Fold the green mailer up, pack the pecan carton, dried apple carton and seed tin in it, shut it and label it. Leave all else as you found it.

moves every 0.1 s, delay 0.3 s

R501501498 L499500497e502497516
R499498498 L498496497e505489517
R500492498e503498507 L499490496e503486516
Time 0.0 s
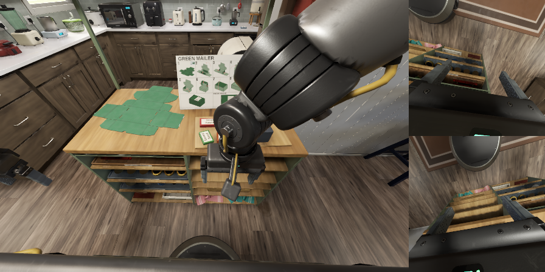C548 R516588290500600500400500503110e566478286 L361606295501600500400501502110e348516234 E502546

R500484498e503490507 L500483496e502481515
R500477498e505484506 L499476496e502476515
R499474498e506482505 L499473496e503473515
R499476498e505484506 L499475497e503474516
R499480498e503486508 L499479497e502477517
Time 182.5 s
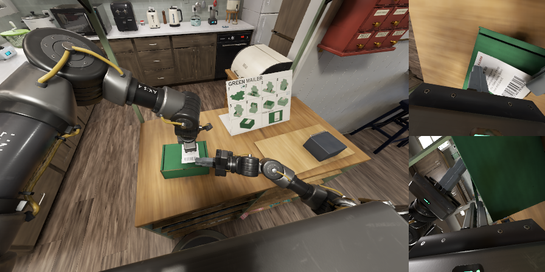C550 R491626322401506514503597476011e612628273 L483630346493594534519534408000e441527308 E489549

hold
R512500497
R525499497
R538499501
R547498505500500500514
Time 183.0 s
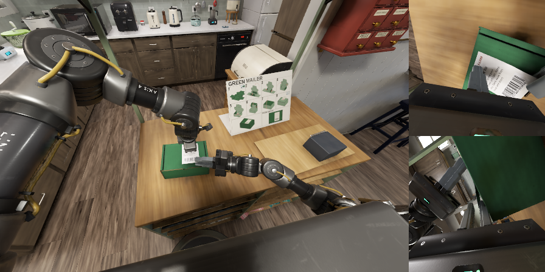C550 R492626322401506514503597476013e612628273 L483630346493594534519535408000e441527308 E489549

R550492508
R550486509500500500539 L500502498
R548479510 L501496496
R546473510500500501539 L501490492
R544469509 L502489481
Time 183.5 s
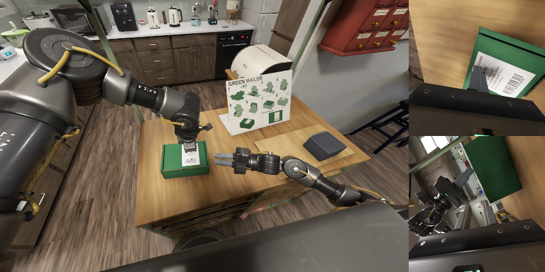C550 R514623324401507514503597476034e628617269 L483630346493594534519535408000e441527308 E489549

R541471508 L503494470
R526482504 L504502475
R510494501 L502510487
L500514496
R500501499 L499510499
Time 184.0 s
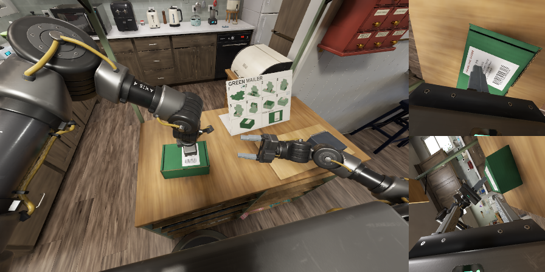C550 R535610329401507514503597475080e645596265 L484627339494594534519534408000e441524306 E489549

L500498497
L501488491
L503488480
L504494471
L504504476
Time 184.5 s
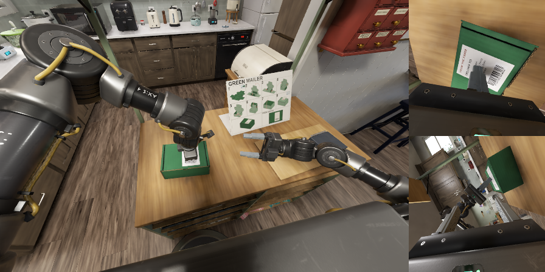C550 R538608330401506514503597475080e647594265 L485629336493594534519534408000e443526307 E489549

L502510488
L500513495
hold
L499486498
L495464498500500500518e485474492
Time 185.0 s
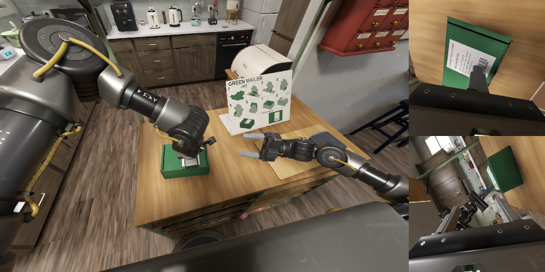C550 R538608330401506514502597475080e646594265 L486629327493594534519534408000e445524306 E489549

L482459498
L468467498500500500538
L457478500
L452484501500500500530
L451486500
